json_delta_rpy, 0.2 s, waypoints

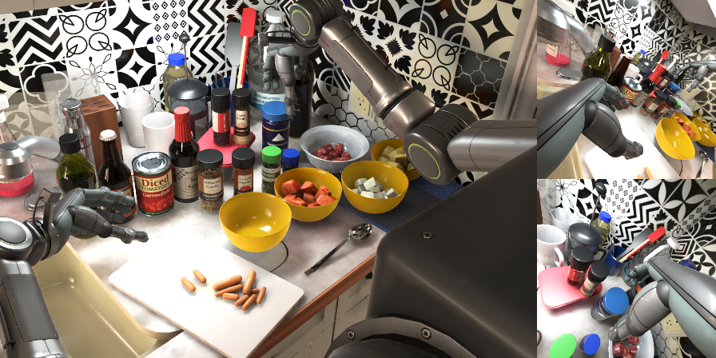R 854 -370 178, 0 0 -100, 94 -34 0, 101, tips 18 -4 148, 28 115 149, 7 115 149, -12 48 78, -26 46 71. L 757 47 107, -24 -86 -46, -97 25 4, 84, tips 18 -5 148, 25 -106 149, 5 -107 149, -15 -107 145, -32 -106 130. Camera 1 367 759, 63 -52 -58, -63 -78 2

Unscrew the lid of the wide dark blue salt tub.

{"right": {"position": {"x": 5.9, "y": 2.8, "z": -14.5}, "rotation": {"roll": 0.0, "pitch": 0.1, "yaw": -0.5}, "grip": 0.80, "thumb": {"thumb_x": 0.0, "thumb_y": 4.5, "thumb_z": 0.0}, "index": {"index_x": 0.0, "index_y": -6.0, "index_z": 0.0}, "middle": {"middle_x": 0.0, "middle_y": -4.6, "middle_z": 0.0}, "ring": {"ring_x": -0.1, "ring_y": 0.4, "ring_z": -0.1}, "little": {"little_x": 0.3, "little_y": 0.0, "little_z": 0.0}}, "left": {"position": {"x": 0.0, "y": 0.0, "z": 0.1}, "grip": 0.73, "thumb": {"thumb_x": 0.1, "thumb_y": 0.3, "thumb_z": 0.0}, "index": {"index_x": 0.0, "index_y": -0.1, "index_z": 0.0}, "middle": {"middle_x": 0.0, "middle_y": -0.6, "middle_z": 0.0}, "ring": {"ring_x": 0.0, "ring_y": 0.2, "ring_z": 0.0}, "little": {"little_x": -0.8, "little_y": -3.3, "little_z": -1.3}}}
